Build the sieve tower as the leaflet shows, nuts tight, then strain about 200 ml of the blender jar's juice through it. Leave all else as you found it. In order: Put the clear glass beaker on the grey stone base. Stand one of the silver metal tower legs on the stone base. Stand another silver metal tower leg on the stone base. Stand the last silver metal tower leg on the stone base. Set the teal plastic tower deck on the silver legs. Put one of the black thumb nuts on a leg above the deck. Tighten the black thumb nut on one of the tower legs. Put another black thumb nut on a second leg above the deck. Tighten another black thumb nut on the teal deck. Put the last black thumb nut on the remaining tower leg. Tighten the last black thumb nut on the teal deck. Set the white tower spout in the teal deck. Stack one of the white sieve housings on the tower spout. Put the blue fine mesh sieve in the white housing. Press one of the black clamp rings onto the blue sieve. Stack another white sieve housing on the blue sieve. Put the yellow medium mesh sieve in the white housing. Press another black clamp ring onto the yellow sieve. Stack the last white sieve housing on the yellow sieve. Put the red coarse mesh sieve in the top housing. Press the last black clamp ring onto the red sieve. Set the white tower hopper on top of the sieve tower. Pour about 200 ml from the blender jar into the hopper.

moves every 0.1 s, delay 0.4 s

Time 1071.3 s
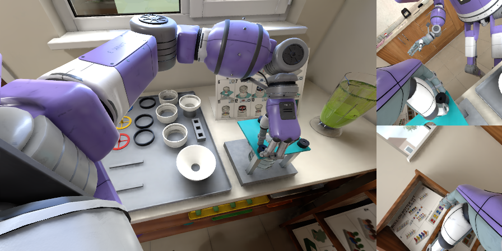C546 R583603196561500579579500439096t515488623i521606624m504606625r487607622e490567130 L552584308501600499506500600019t516471624i524437626m507437625r490457556e482529339 E550546

L500500501502519501500
hold
L500500501
hold
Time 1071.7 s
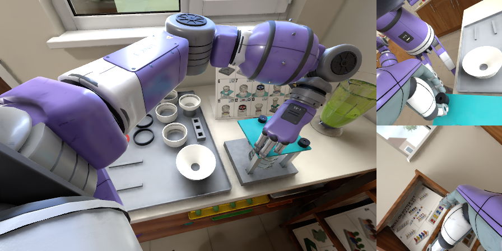C546 R583602196561500579579500439096t515488623i521606624m504606625r487607622e490567130 L552584308501600499576500565020t515472624i524437626m507437625r490457556e501528332 E550546

hold
L500500500500499500500t499493499i500504499m500503499
L500500500500495499500t500498500i500501500m500501500
L500500500500476499500t500501500i500499500m500499500e486499508
